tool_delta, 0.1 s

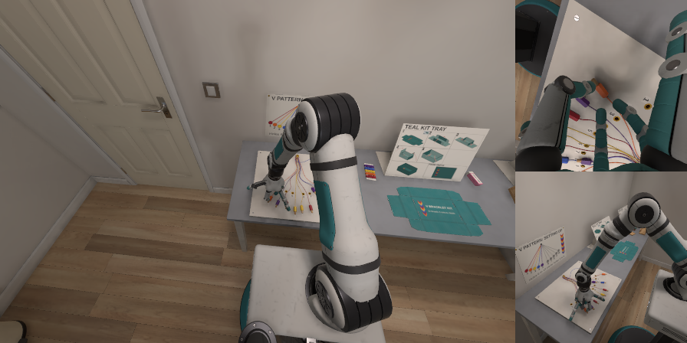R 70 841 462, -5 99 -9, 52 10 85, 38, tips 0 -27 147, 113 -37 129, 16 22 147, -16 22 147, -113 -36 129. Base. Camera 1703, 0 81 59, 100 0 0

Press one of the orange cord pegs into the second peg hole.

R499499515500500500499t500501499i500500500m500500500r500500500l499500499 B500500500
